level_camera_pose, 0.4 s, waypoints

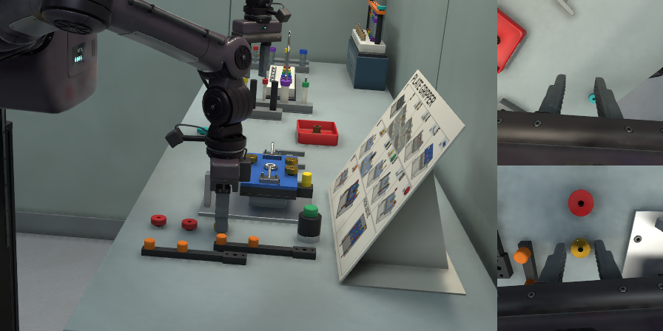R -16 502 1201, 0 100 0, -4 0 100, 36. L 35 343 1728, 0 100 0, -83 0 -56, 36. Base. Camera 525, 2 32 95, 100 -6 0
R496626550500600500496500600036 L509586682500600500417500444036 B500500500

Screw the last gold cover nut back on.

R496628550500600501496499600036
